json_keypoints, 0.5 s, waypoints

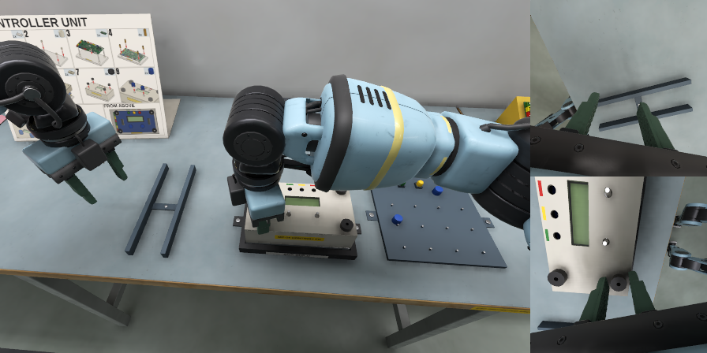R 436 31 889, 0 0 -100, -95 -32 0, 29. L 471 319 917, -1 0 -100, 87 -48 -1, 55. Base. Head 4 50. Camera 196 5 1292, 64 5 -77, 7 -100 0
{"right": {"points": [436.1, 31.5, 1008.8, 459.8, 38.7, 888.8, 413.1, 23.1, 888.8]}, "left": {"points": [472.1, 318.7, 1036.5, 503.5, 300.9, 916.1, 437.8, 337.3, 917.0]}, "base": [0.0, 0.0, 0.000], "head": [0.071, 0.871]}

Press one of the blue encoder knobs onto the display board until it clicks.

{"right": {"points": [443.5, 12.1, 1036.7, 466.5, 21.1, 916.7, 421.0, 2.3, 916.6]}, "left": {"points": [471.6, 318.8, 1036.9, 503.2, 301.0, 916.5, 437.5, 337.5, 917.3]}, "base": [0.2, 0.1, 0.000]}
